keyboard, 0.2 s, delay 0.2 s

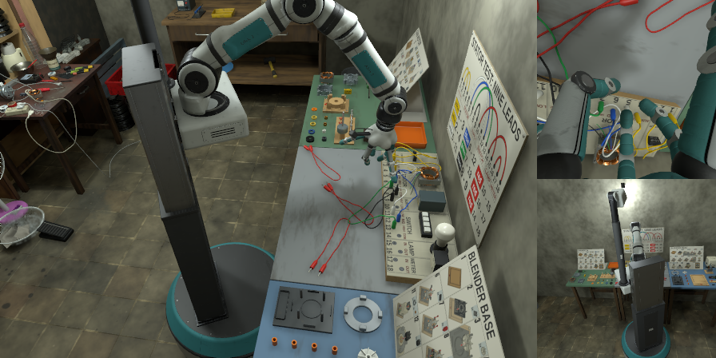R 301 876 1089, -13 98 14, 73 0 68, 36, tips 0 -26 146, 112 -37 129, 15 21 147, -15 21 147, -113 -37 129. Base. Camera 1017, -5 66 75, 100 7 0

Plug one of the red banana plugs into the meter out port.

> a26 f4 s49 k3 q3 l1
